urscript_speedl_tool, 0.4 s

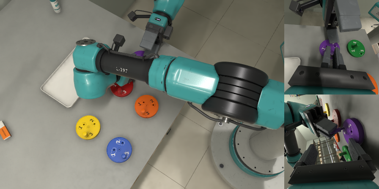R 10 751 458, -39 25 -89, 10 97 23, 89. L -37 766 427, 59 52 62, 72 0 -69, 11. Camera 819, -1 93 38, 100 1 0

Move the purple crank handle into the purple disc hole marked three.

speedl(in_tool([0.000, 0.000, 0.000, 0.00, 0.00, 0.00]), a=5) # right
rq_move(0) # right
speedl(in_tool([-0.022, 0.001, 0.014, 0.00, 0.00, 0.00]), a=5) # left
rq_move(255) # left
